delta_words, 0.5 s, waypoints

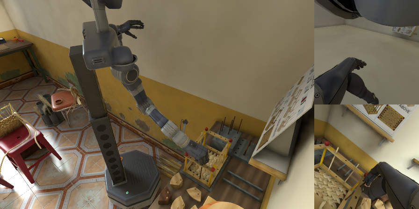R 189 784 537, 27 96 -8, 83 -27 -48, 8, tips 15 32 124, 16 60 126, 4 50 122, -10 40 66, -21 39 59. L -149 379 1332, 85 45 27, -52 73 44, 96, tips 15 12 123, 21 -106 124, 4 -106 125, -13 -107 122, -28 -104 102. Base. Camera 980, -3 62 79, 100 5 0

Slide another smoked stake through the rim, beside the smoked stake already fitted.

R right 40 up 30 away 60 tipnear 1 ccw 7 open 2t500498501i500500500m500500499r500500500l500500499 L left 1 B500501500
